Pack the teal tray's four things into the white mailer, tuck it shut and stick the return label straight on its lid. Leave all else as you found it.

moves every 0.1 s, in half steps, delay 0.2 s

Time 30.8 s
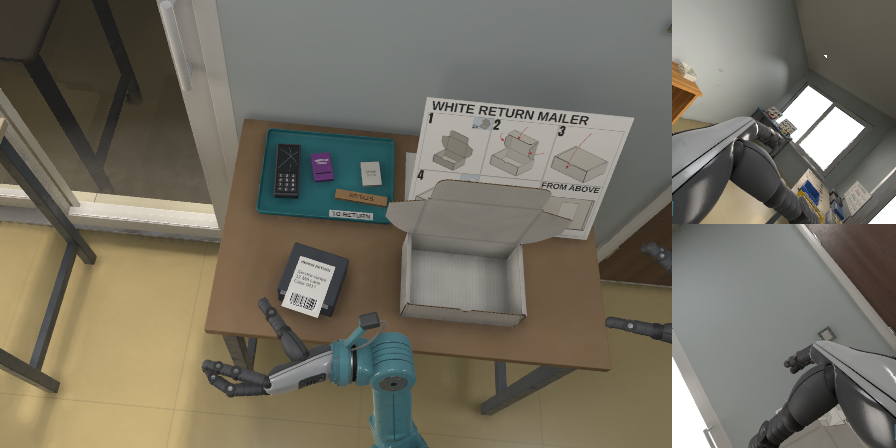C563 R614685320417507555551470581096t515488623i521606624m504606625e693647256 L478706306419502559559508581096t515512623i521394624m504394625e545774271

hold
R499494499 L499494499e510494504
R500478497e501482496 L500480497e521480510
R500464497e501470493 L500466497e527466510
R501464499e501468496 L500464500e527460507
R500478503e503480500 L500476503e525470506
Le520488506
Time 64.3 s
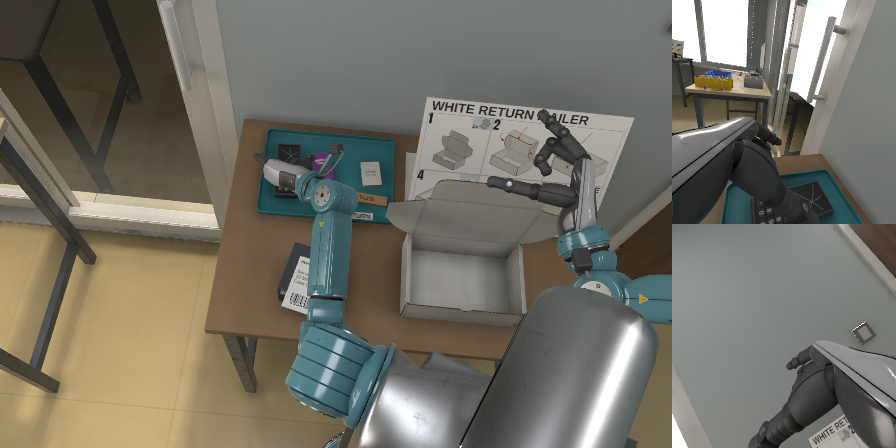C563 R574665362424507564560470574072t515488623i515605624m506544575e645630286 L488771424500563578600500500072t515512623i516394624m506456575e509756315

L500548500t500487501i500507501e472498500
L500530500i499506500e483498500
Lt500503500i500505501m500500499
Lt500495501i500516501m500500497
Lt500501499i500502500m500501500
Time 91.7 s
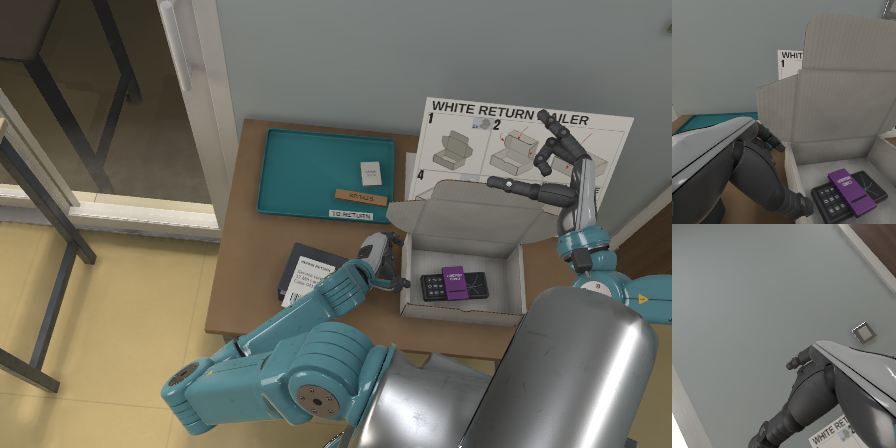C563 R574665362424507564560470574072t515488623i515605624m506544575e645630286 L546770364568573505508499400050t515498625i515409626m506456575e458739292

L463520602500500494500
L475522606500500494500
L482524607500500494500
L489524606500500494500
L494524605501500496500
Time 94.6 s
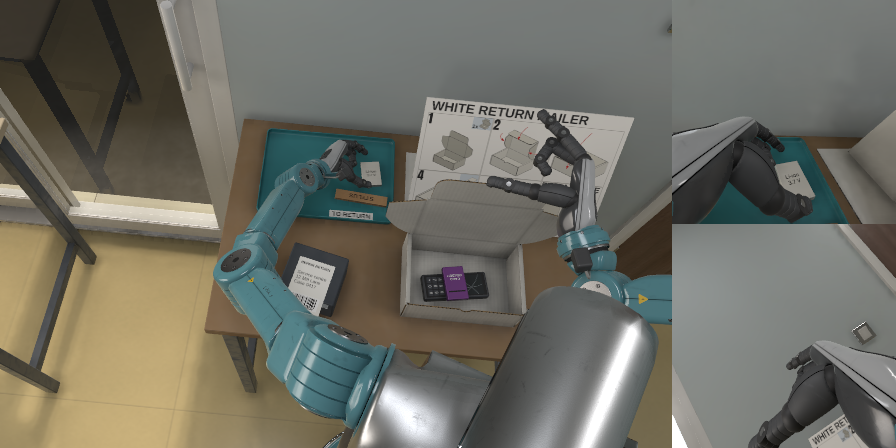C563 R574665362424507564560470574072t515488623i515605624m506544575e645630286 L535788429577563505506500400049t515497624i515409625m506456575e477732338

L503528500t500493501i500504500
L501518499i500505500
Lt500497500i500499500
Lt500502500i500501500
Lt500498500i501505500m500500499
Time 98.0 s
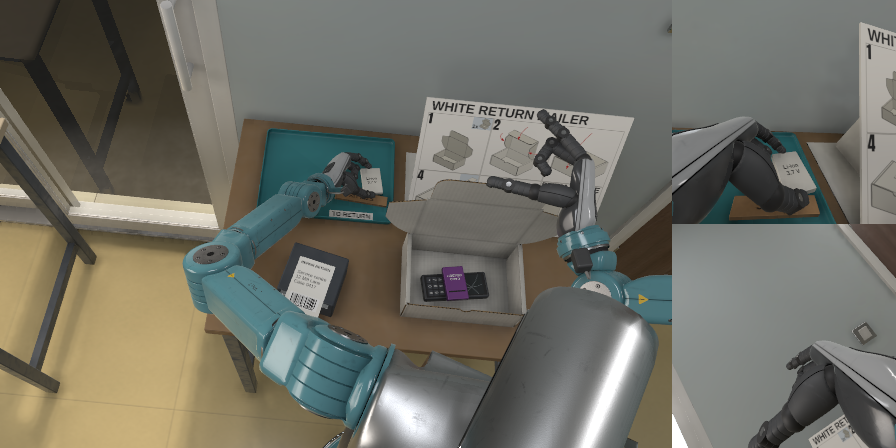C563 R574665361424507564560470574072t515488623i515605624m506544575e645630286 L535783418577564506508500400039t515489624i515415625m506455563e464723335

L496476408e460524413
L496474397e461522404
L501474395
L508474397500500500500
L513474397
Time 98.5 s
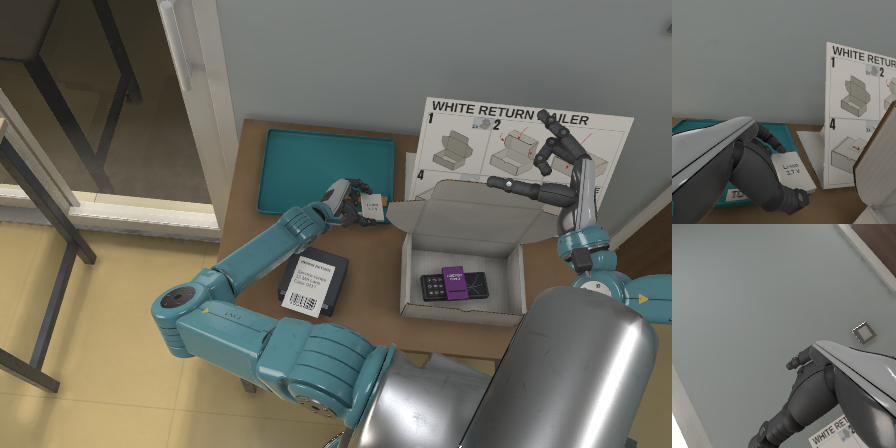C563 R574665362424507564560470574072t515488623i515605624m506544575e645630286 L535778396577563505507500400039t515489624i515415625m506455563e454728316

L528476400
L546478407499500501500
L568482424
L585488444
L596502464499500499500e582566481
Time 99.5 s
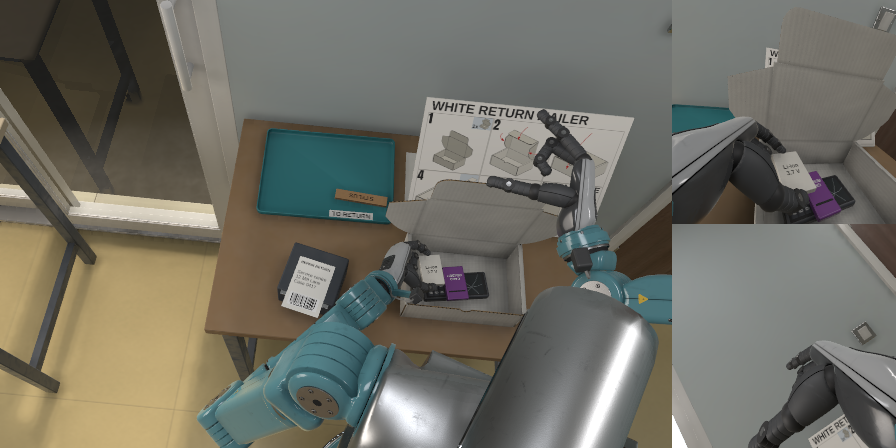C563 R574665362424507564560470574072t515488623i515605624m506544575e645630286 L563772360576564506509499400039t515489624i515415625m506455563e476752285

L535538502499502510500
L514532500
L503520500
hold
hold
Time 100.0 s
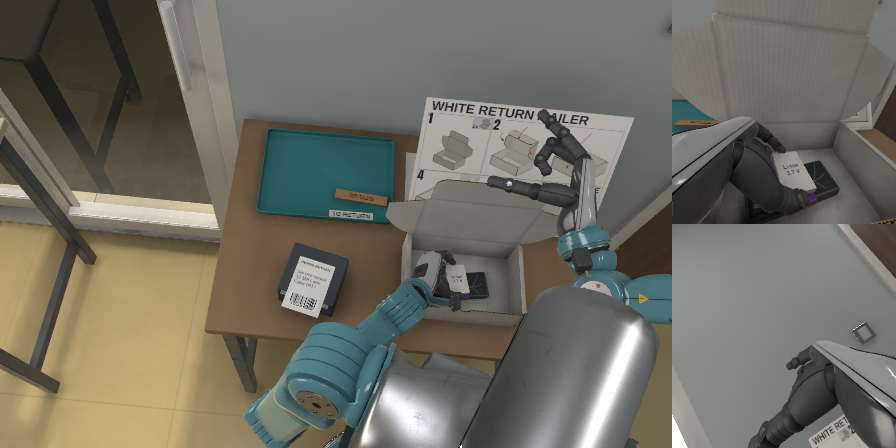C563 R574665362424507564560470574072t515488623i515605624m506544575e645630286 L579785360571571505508499400039t515489624i515415625m506455563e491757286

hold
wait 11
Lt502490500
hold
hold
hold
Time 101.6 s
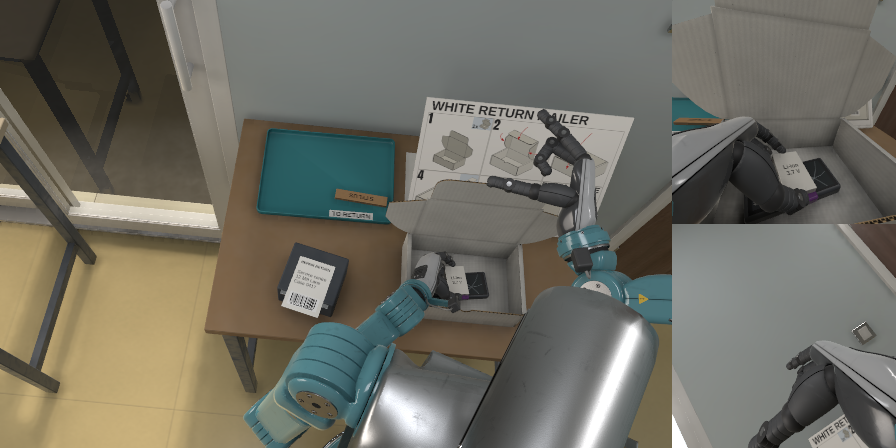C563 R574665362424507564560470574072t515488623i515605624m506544575e645630286 L579786360571571505508499400039t516490624i515415625m506455563e491757286

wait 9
Lt500493500i500506500
Lt500499500i500501500
Lt500501500i500499500
Lt500502500i500499500
Lt500502500i500498500
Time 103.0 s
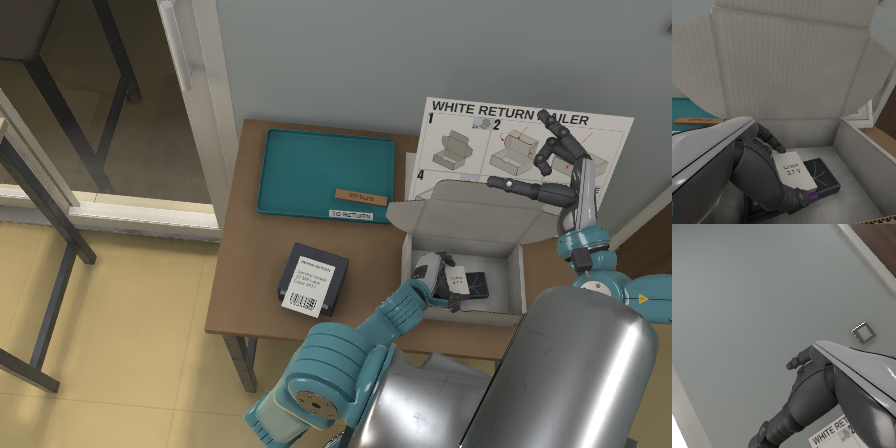C563 R574665362424507564560470574072t515488623i515605624m506544575e645630286 L579786360571571505508499400040t516490625i515415625m506455563e491757286

Lt500503500i500497500m500500501
Lt500504500i500497500m500501505
Lt499504500m500500506
Li500499500m500500506
Lm500500506
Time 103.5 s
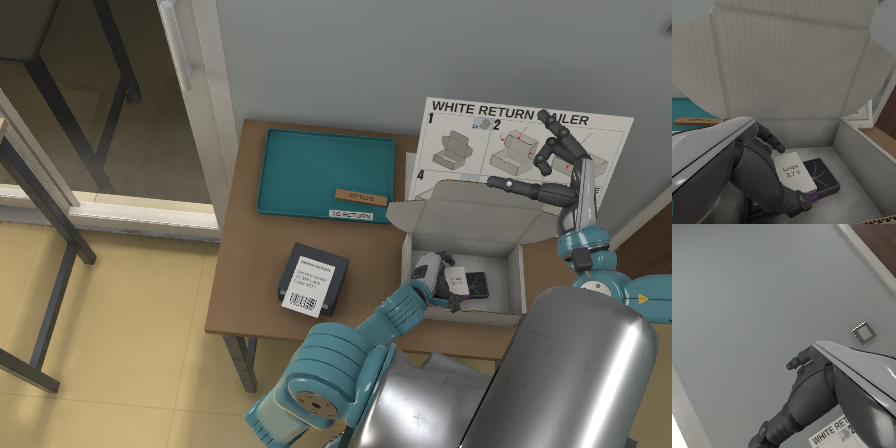C563 R574665362424507564560470574072t515488623i515605624m506544575e645630286 L579786360571571505508499400046t516494625i515411625m506456566e491757286

L492492500m500501505
L470472498
L445454498t500497500i500504500m500500502
L424446499501502499500t500492500i500510500
L412446502500504497500t500490500i500511500
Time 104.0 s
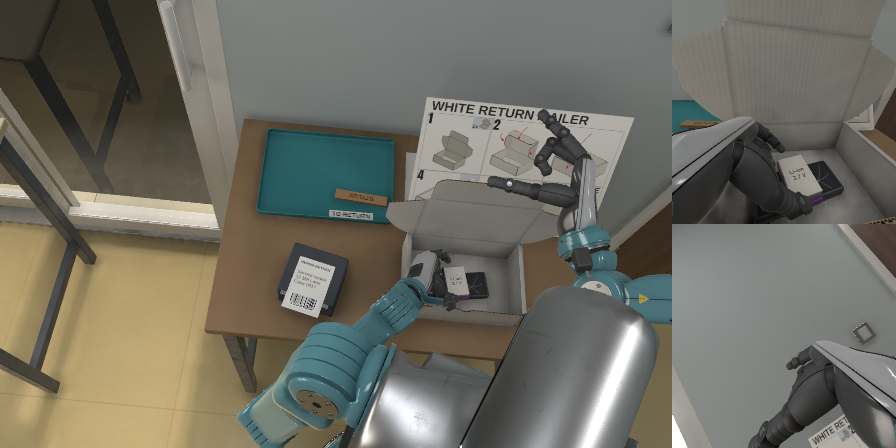C563 R574665362424507564560470574072t515488623i515605624m506544575e645630286 L576783360571571505508499400047t515496625i515411625m506457573e489757286

L405454509499508496500t500490500i500512500
L402468518500510494500t500491500i500505500e381420533
L402484532500512494500t500497500i500501500
L408500546500512494500t500499499i501505499m500500499
L419512563500510494500i500502500m499500500
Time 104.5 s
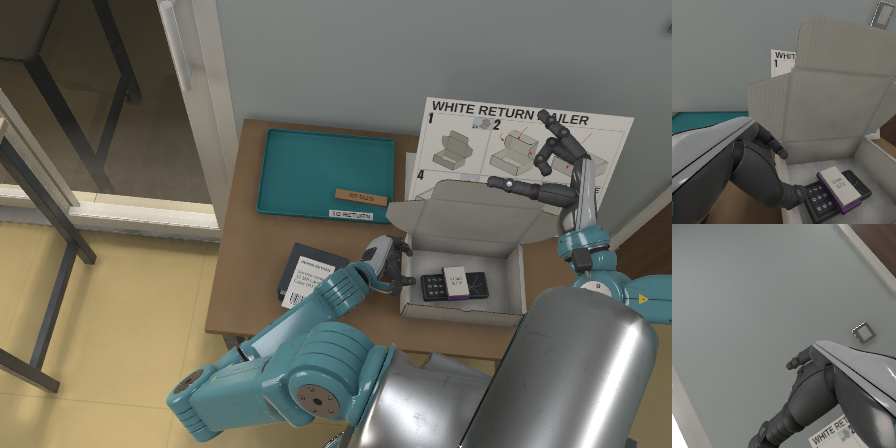C563 R574665362424507564560470574072t515488623i515605624m506544575e645630286 L550770362573568501502499400028t515483625i515425626m506456574e462743290

L436518572500508494500i500501500m500500501
L456518566500508494500t500495500i500503500m500500499
L471516556500506497500t500497500i500501500m501500500
L480514551500504497500t500497500i500504499
L484514547500504497500i500499500m500500501
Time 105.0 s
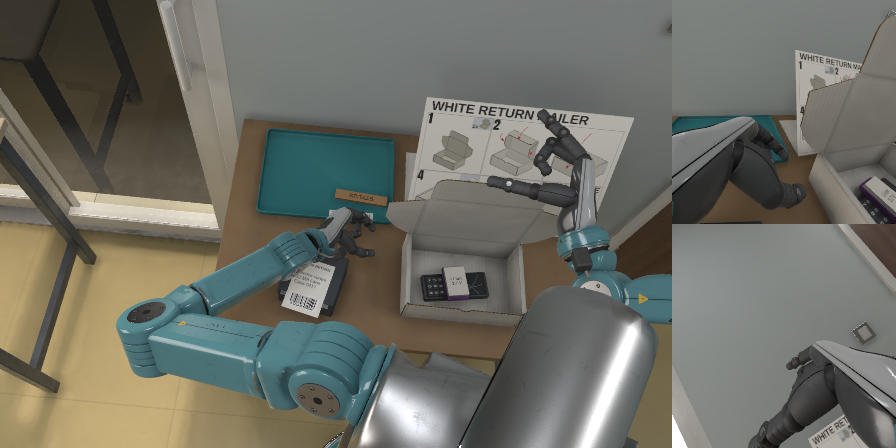C563 R574665362424507564560470574072t515488623i515605624m506544575e645630286 L533774378576564494493499400024t515481624i516428625m506456574e445719309

L484512541
L487510535500502500500
L490510532
L488510534500502500500
L490512532499502499500
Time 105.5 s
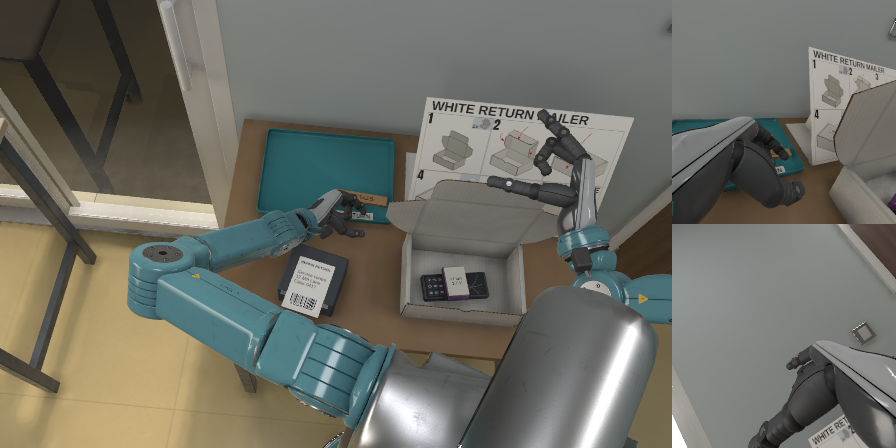C563 R574665362424507564560470574072t515488623i515605624m506544575e645630286 L529776390577563492490499400023t515480624i516427625m506456574e448706327

L493514544500504497500
L488522571500506497500
L487524589500506497500
L490520583499506499500
L493516561499504499500
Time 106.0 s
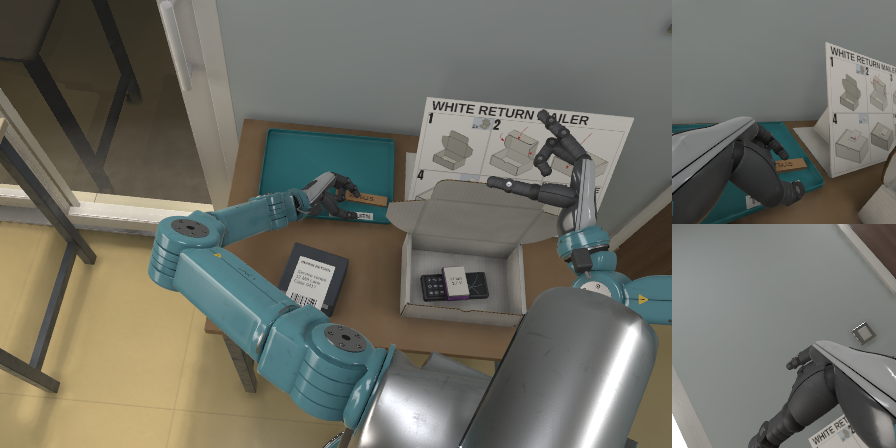C563 R574665361424507564560470574072t515488623i515605624m506544575e645630286 L526781404578561489486500401023t515480624i516427625m506456574e455705337

L496508530
L497502508
hold
hold
hold
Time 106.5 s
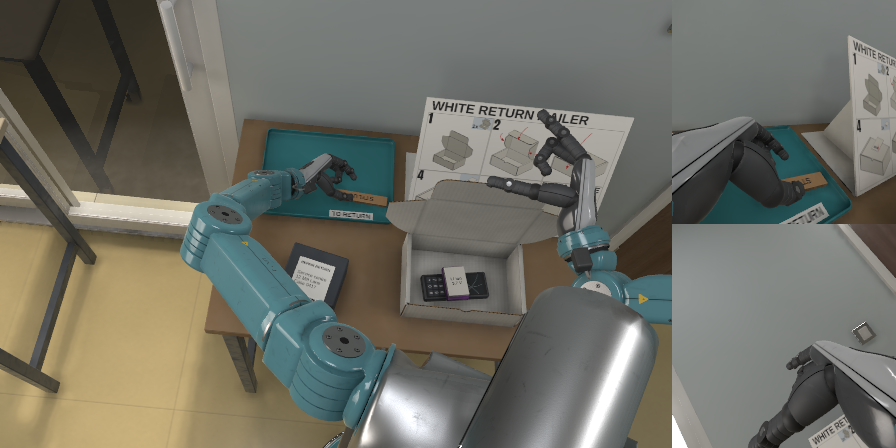C563 R574665362424507564560470574072t515488623i515605624m506544575e645630286 L525783414579560486483499401023t515480624i516427625m506456574e466709346

hold
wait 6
L514516497
L527532496
L530538496
L520534497t500498500i500502500
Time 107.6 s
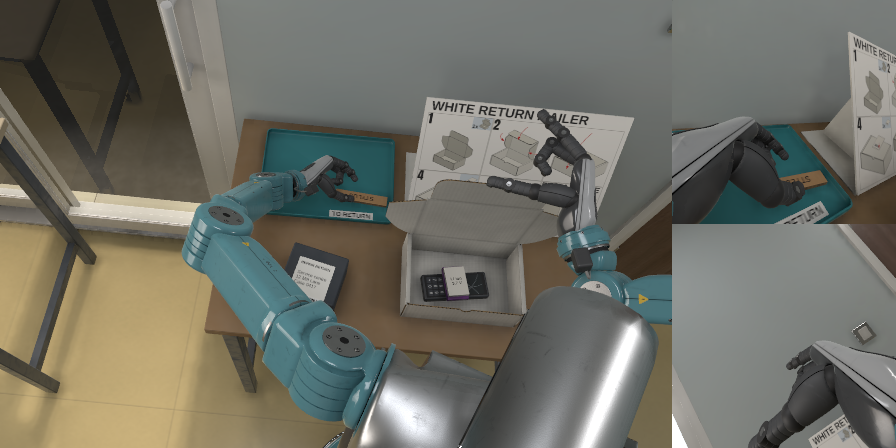C563 R574665362424507564560470574072t515488623i515605624m506544575e645630286 L525784414579560487484499401023t515480624i516427625m506456574e466710346

L510532499t500496500i500504500
L503528500
L501518501t500496500i500504500
Li499504500
Lt499497500i499504500
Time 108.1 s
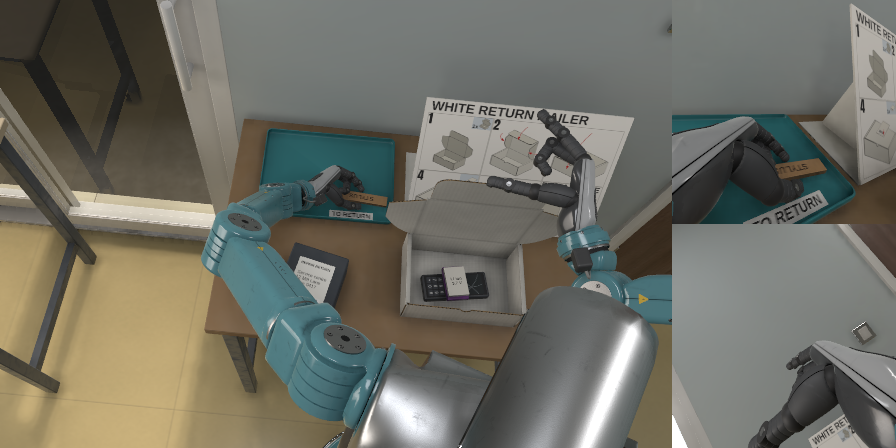C563 R574665362424507564560470574072t515488623i515605624m506544575e645630286 L530794413579560486484499401018t516476624i516431625m506456574e473717347

Lt500497500i500505500
Lt500497500i501505500
Lt500497500i501505500
Lt500499500i500502499
L500496500t500496499i500505498m500500499
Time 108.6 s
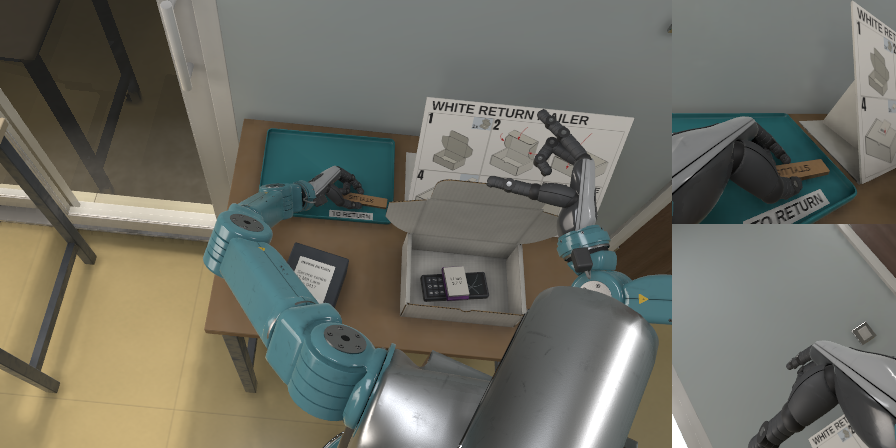C563 R574665362424507564560470574072t515488623i515605624m506544575e645630286 L530794413579560487484499401012t515473624i516436626m506456574e473718347

L500482500t501491498i501508497m500500497
L500468500t501490497i501509497
L499462499t501490498i501509498m500500497
L499464499m500500497
L500478500m500500497
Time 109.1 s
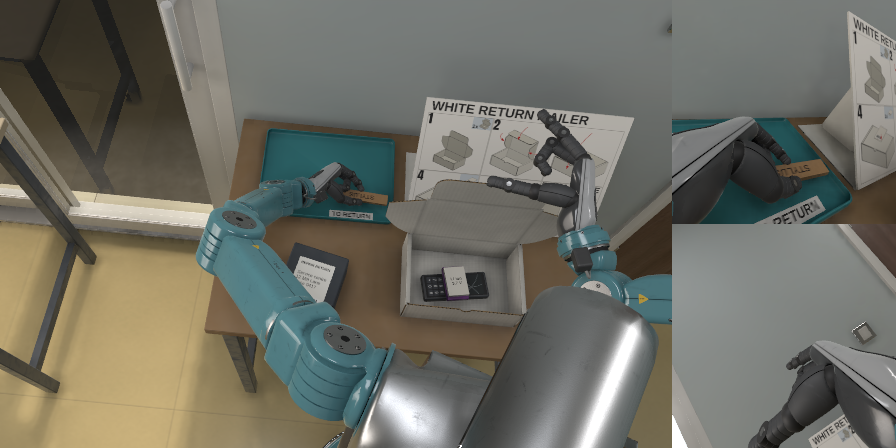C563 R574665362424507564560470574072t515488623i515605624m506544575e645630286 L530790413579560487484499401010t515472624i515438625m506456572e471715346

Lm500500497
L500498500t501494498i501506498m500500497
Lt500496499i500503499m500500497
L500500500
hold
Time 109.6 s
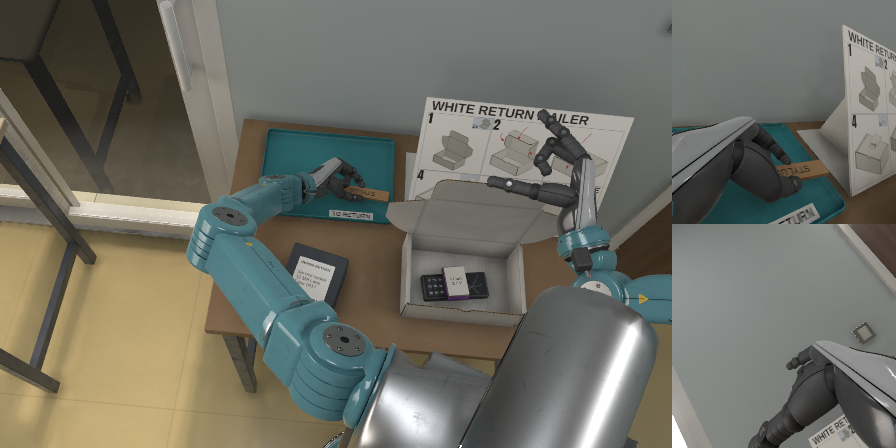C563 R574665362424507564560470574072t515488623i515605624m506544575e645630286 L530786413579560487484499401010t515472624i515438625m507456568e468712346

hold
hold
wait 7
L499490470
L500480438501498501500
L501470415t501495499m500500501
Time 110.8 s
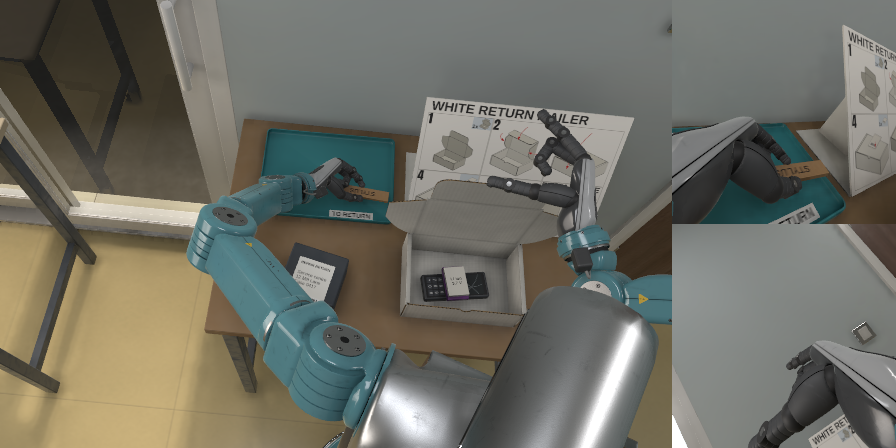C563 R574665362424507564560470574072t515488623i515605624m506544575e645630286 L530786413579560487484499401011t515473624i515437625m507456566e468712346

L501466407t501494499i501505499
L502470419499500501500t501493498i501506498m500500499
L505476436t501492498i501507498m500499498
L506480446500498500500t501491498i501508498m500499497
L507482448i501508498
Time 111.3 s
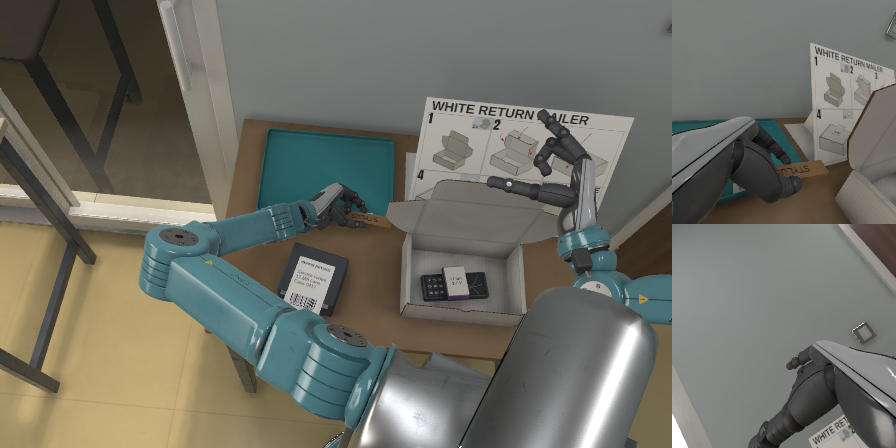C563 R574665362424507564560470574072t515488623i515605624m506544575e645630286 L530778392578562488486499401010t515472624i515438625m507456566e452705333

L509484455
L514484461m500500499
L516484465t501493498i501507498
L510486465t501495499i501505499e489538441
L509484466t501497499i500503499m500500501e492530446
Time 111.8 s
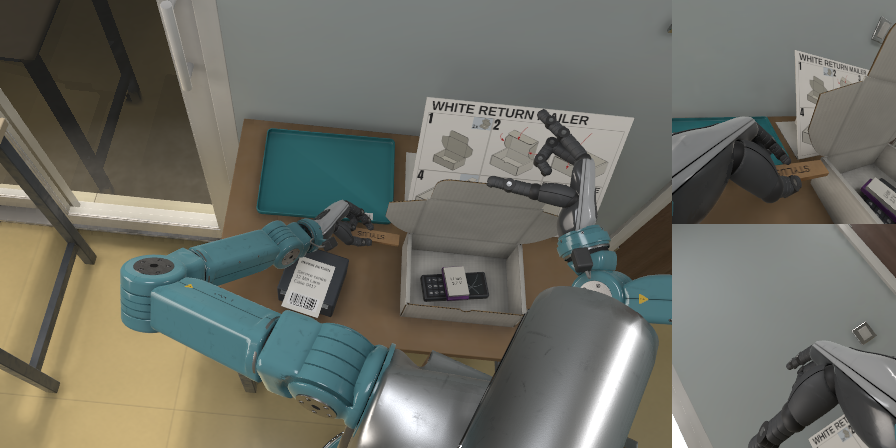C563 R574665362424507564560470574072t515488623i515605624m506544575e645630286 L533774381578561489487499401010t515471624i515438625m507455563e446707322

L527482456501498501500m500500502e503554432
L553480442500498503500m500501503e523590412
L574482441500496503500e549608415
L588490450501496501500t501495499i501505499
L599500467501496501500i501506499
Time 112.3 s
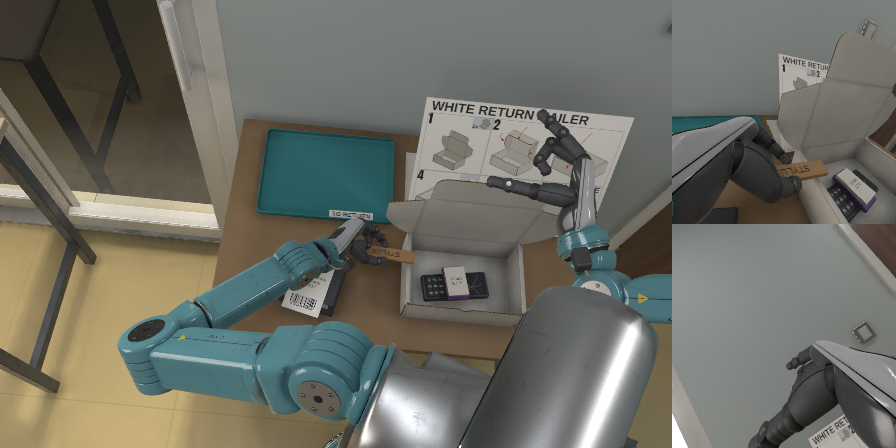C563 R574665362424507564560470574072t515488623i515605624m506544575e645630286 L541769367577563490488499401011t516472624i515437625m507456565e446723303

L603510480t500495499m500499499
L602522489499498501500t500494499
L596538495t500493499i501506498
L581546499t501492499i501507498m500500499
L559548500t501491498i501508498m500500498
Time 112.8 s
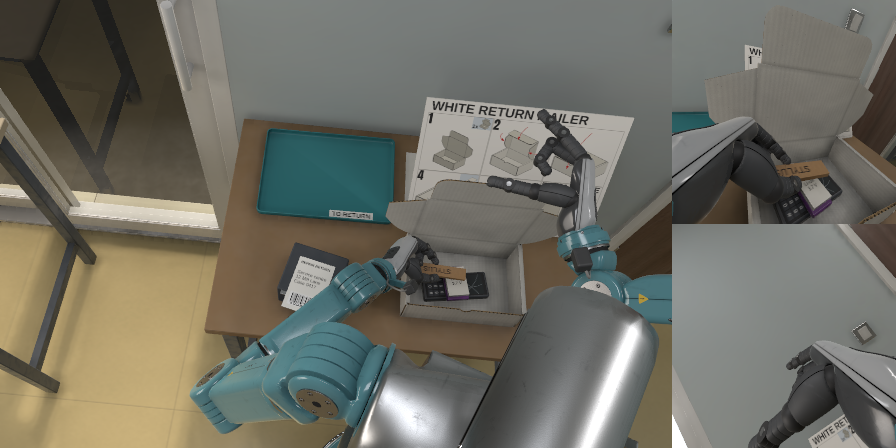C563 R574665362424507564560470574072t515488623i515605624m506544575e645630286 L568772361577564492491499400011t515472624i515437625m507455565e470748293

L534544500t501490497i501509497
L514536500
L503524500501498501500t500496499i501505499
Lt499506503i499494503m499501511
Lt498504503i499496503
